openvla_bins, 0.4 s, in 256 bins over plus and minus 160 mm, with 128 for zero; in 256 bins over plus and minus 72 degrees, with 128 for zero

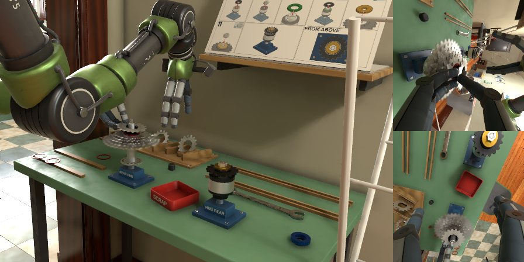R -42 -41 963, -5 96 28, -27 26 -93, 126, tips 0 -75 146, 12 74 147, -12 74 147. L -197 -27 1066, 68 62 -39, 36 -75 -56, 0, tips 0 6 145, 12 -8 146, -12 -6 147. Base. Camera 435, 5 -96 -28

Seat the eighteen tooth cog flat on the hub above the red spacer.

128 128 128 128 128 128 255 128 128 128 128 128 128 128 128 128 127 130 128 132 127 134 0 128 128 128 128 128 128 128 128 128 128 128 128
